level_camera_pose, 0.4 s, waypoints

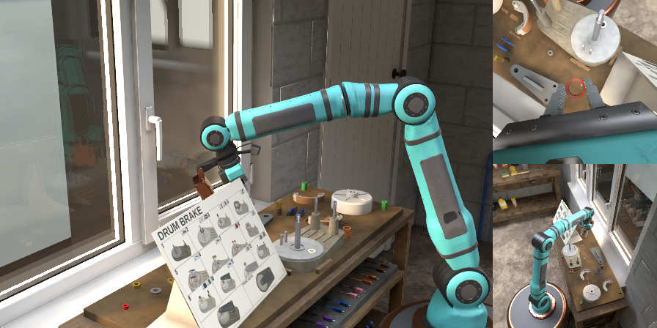R 11 664 1718, 42 90 8, 16 1 -99, 37. Base. Camera 1564, 0 31 95, 100 -1 0
R503666680542590508516501401037 B500500500

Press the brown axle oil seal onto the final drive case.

R526659670541590485466500406000
